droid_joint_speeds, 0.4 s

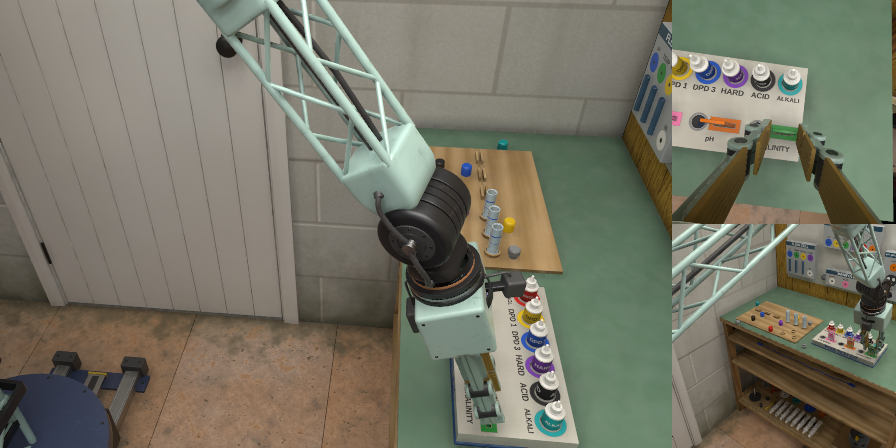R joints 9 59 83 11 18 -19, 1040 -137 81, 35 1 -94, 1 -100 0, 40. Torso joints 221. Camera 887 -667 821, -9 76 -64, 99 11 0

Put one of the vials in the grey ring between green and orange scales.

[-0.01, -0.11, 0.02, -0.06, 0.09, 0.08, 0.77, 0.000]
